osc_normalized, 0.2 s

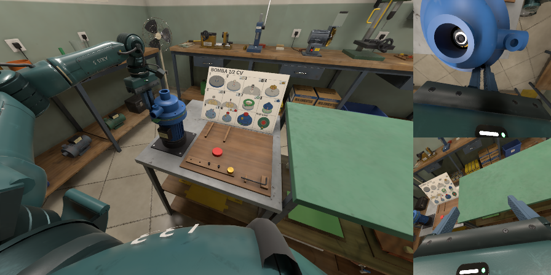R 214 -502 483, 86 4 -50, -4 -99 -14, 110. L 502 423 209, 0 -1 -100, -99 17 0, 9. Base. Head 20 42. Camera 107 29 495, 69 26 -67, 35 -94 0

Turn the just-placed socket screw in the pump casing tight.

[0.000, 0.000, 0.000, 0.000, 0.000, 0.000, -1.00, -0.004, 0.001, -0.003, -0.003, 0.006, 0.271, 0.57, 0.000, 0.000, 0.000, 0.000, 0.000]
